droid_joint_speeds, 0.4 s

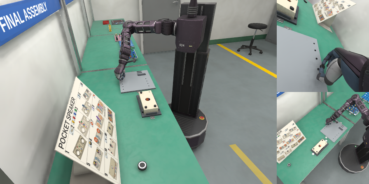R joints 91 87 -119 114 45 -36 54, 430 -368 16, 2 0 -100, 100 -3 2, 4, tips 14 26 90, 15 49 91, 5 36 59, -8 33 52, -18 33 47. Torso joints 621. Base. Camera 1288 281 624, -71 -42 -56, -48 87 -5

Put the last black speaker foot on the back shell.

[0.13, -0.24, 0.25, 0.29, 0.14, -0.48, 0.13, 0.99, 0.000, 0.000, 0.000, 0.000, -0.003, -0.001, 0.000, 0.000, 0.000, 0.000, 0.002, -0.002, 0.000, 0.000, 0.000, 0.000, 0.000, 0.000, 0.000]
